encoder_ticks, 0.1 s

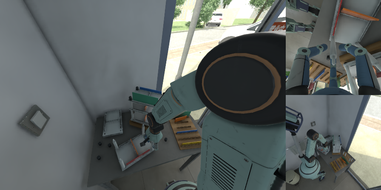R joints -7 8 141 -1 23 13, 286 41 130, 1 1 -100, 100 -9 1, 37, tips 0 -27 146, 22 13 146, -24 13 146. Torso joints 286. Base. Camera 52 183 747, 72 -24 -65, -31 -95 0
1963,2142,3656,2035,2306,2200,37,0,-27,146,22,13,146,-24,13,146,286,0,0,2048

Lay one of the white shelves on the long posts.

1963,2141,3656,2035,2306,2200,104,0,-64,147,56,32,146,-58,33,146,286,0,0,2048
